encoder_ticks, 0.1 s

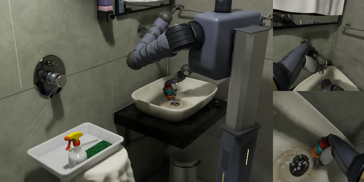R joints 39 34 -68 71 32 -35 34, 590 -199 775, 1 0 -100, 96 28 1, 48, tips 15 14 124, 21 77 125, 5 77 126, -13 70 122, -28 73 109. L joints 59 6 -53 103 20 -74 80, 574 -138 1213, 22 -64 -74, -97 -3 -26, 20, tips 15 -23 124, 16 -72 126, 6 -43 74, -10 -40 66, -22 -39 59. Torso joints 811. Base. Camera -911 1148 1622, 75 -54 -38, -58 -81 0
2490,2439,1273,2859,2411,1655,2434,48,15,14,124,21,77,125,5,77,126,-13,70,122,-28,73,109,2714,2115,1448,3221,2278,1208,2955,20,15,-23,124,16,-72,126,6,-43,74,-10,-40,66,-22,-39,59,811,0,0,2048

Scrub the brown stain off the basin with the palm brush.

2470,2493,1276,2890,2427,1678,2421,33,16,34,122,20,65,124,5,73,124,-12,68,121,-28,73,109,2714,2114,1447,3220,2278,1208,2955,19,15,-23,124,15,-71,126,6,-43,74,-10,-40,66,-21,-39,59,811,0,0,2048
